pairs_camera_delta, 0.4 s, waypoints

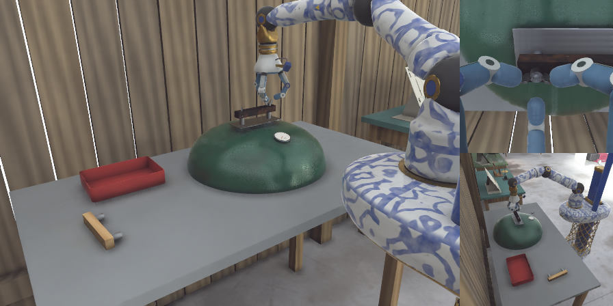R 129 -175 1206, 6 93 36, -100 7 -4, 30, tips 0 -23 133, 19 11 133, -20 12 132. Base. Camera 481, -3 -93 -36

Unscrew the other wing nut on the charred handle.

position x=+2 y=+15 z=+6 rotation rx=+0.0 ry=+0.5 rz=+0.1 grip=-16 thumb thumb_x=+0 thumb_y=+7 thumb_z=+0 index index_x=-7 index_y=-4 index_z=+0 middle middle_x=+8 middle_y=-5 middle_z=+0 | base forward=+0 left=+0 turn_left=+0.0
